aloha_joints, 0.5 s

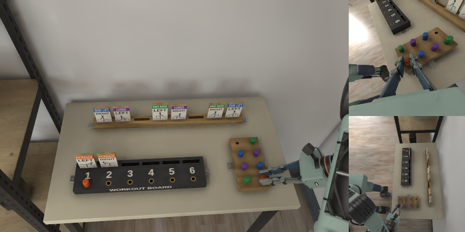R joints 18 52 -28 116 -112 -74 -172, 397 -85 879, 20 71 -67, 96 -27 0, 18. Torso joints 396. Base. Camera 8 281 1757, 60 -8 -80, -8 -100 3
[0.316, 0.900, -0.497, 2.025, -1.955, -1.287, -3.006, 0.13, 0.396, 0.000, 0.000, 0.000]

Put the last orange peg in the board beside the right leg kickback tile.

[0.202, 0.680, -0.531, 2.146, -2.002, -1.276, -2.875, 0.00, 0.396, 0.000, 0.000, 0.000]
